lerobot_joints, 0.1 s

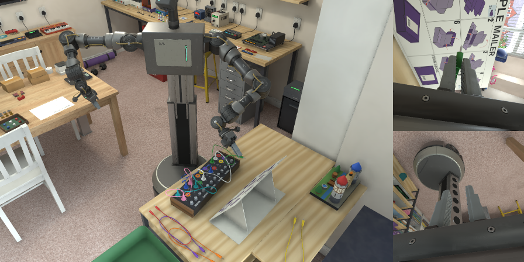R joints 15 93 -44 120 -71 5 -26, 218 -510 1034, -24 20 -95, -62 -79 -1, 24. L joints 59 46 -93 100 -22 -88 33, 615 397 1028, 70 56 -45, 45 13 88, 10. Torso joints 924. Base. Camera 1806 289 2115, -78 -8 -62, -8 100 -2
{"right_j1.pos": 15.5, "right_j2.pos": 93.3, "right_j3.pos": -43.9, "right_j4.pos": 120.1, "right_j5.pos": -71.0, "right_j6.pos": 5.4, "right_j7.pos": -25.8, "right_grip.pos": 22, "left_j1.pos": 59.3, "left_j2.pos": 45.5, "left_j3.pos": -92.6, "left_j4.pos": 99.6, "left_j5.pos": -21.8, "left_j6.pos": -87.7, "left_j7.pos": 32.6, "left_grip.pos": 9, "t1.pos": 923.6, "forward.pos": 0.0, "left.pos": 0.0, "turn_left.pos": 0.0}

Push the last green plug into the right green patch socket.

{"right_j1.pos": 15.5, "right_j2.pos": 93.3, "right_j3.pos": -43.9, "right_j4.pos": 120.0, "right_j5.pos": -71.0, "right_j6.pos": 5.5, "right_j7.pos": -25.8, "right_grip.pos": 22, "left_j1.pos": 58.2, "left_j2.pos": 40.4, "left_j3.pos": -90.5, "left_j4.pos": 93.4, "left_j5.pos": -14.3, "left_j6.pos": -85.1, "left_j7.pos": 40.5, "left_grip.pos": 0, "t1.pos": 923.7, "forward.pos": -0.2, "left.pos": 0.0, "turn_left.pos": 0.0}
